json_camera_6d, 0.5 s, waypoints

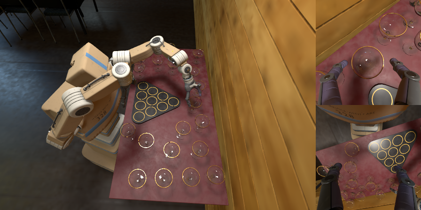R -145 -56 843, 0 55 83, 37 -77 51, 126, tips 0 -74 146, 0 74 147. L 250 -37 1080, 38 77 51, -69 60 -41, 105, tips 0 62 146, 0 -60 147. Base. Camera 1009, 0 -55 -84
{"right": {"position": [-0.145, -0.056, 0.843], "rotation": [-0.929, -0.312, 0.201, 0.371, -0.774, 0.513], "gripper": 0.126, "thumb": [0.000, -0.074, 0.146], "index": [0.000, 0.074, 0.147]}, "left": {"position": [0.250, -0.037, 1.080], "rotation": [0.622, 0.196, -0.758, -0.685, 0.605, -0.406], "gripper": 0.105, "thumb": [0.000, 0.062, 0.146], "index": [0.000, -0.060, 0.147]}, "base": [0.000, 0.000, 0.000]}

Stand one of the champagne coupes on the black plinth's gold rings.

{"right": {"position": [-0.145, -0.056, 0.843], "rotation": [-0.929, -0.311, 0.201, 0.371, -0.775, 0.512], "gripper": 0.126, "thumb": [0.000, -0.074, 0.146], "index": [0.000, 0.074, 0.147]}, "left": {"position": [0.253, -0.031, 1.087], "rotation": [0.622, 0.189, -0.760, -0.680, 0.611, -0.405], "gripper": 0.096, "thumb": [0.000, 0.056, 0.146], "index": [0.000, -0.056, 0.146]}, "base": [0.000, 0.000, 0.000]}
